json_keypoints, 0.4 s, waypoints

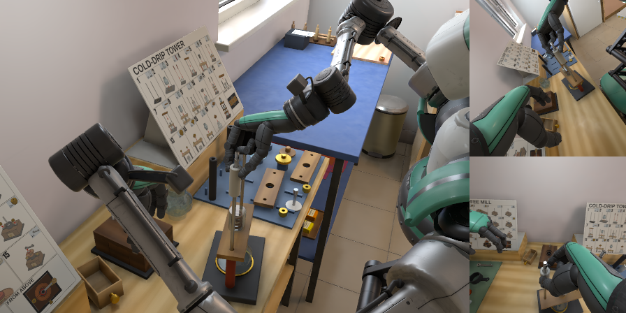R 418 109 1117, 16 54 -82, 96 -27 1, 7, tips 15 31 124, 16 61 125, 6 44 63, -10 42 56, -22 42 51. L 490 298 1101, 0 0 -100, -21 98 0, 66, tips 15 -6 124, 24 -86 125, 6 -87 126, -10 -40 66, -21 -39 60. Base. Camera 186 704 1565, 31 -78 -55, -92 -40 4
{"right": {"points": [398.2, 44.2, 1215.8, 405.1, 112.9, 1116.7, 430.7, 105.7, 1117.1], "thumb": [15.4, 31.3, 124.1], "index": [15.7, 61.3, 125.3], "middle": [6.4, 44.5, 63.2], "ring": [-10.3, 41.8, 56.0], "little": [-21.8, 41.7, 51.2]}, "left": {"points": [490.2, 297.6, 1220.7, 481.1, 339.6, 1100.8, 499.1, 256.0, 1100.6], "thumb": [15.3, -6.1, 124.4], "index": [24.0, -86.5, 125.4], "middle": [6.3, -86.9, 125.7], "ring": [-9.9, -40.1, 65.9], "little": [-21.5, -38.7, 59.7]}, "base": [0.0, 0.0, 0.000]}

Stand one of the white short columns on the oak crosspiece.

{"right": {"points": [398.0, 44.1, 1130.5, 407.6, 112.5, 1031.8, 426.8, 107.0, 1031.9], "thumb": [16.1, 43.3, 120.1], "index": [17.3, 48.3, 121.1], "middle": [6.4, 44.6, 63.3], "ring": [-10.0, 41.6, 56.1], "little": [-21.4, 41.7, 51.1]}, "left": {"points": [490.1, 297.6, 1219.8, 480.9, 339.6, 1099.9, 499.0, 256.0, 1099.7], "thumb": [15.5, -6.0, 124.4], "index": [24.0, -86.6, 125.5], "middle": [6.3, -87.0, 125.7], "ring": [-10.0, -40.1, 64.9], "little": [-21.2, -38.7, 59.9]}, "base": [-0.4, 0.1, 0.000]}
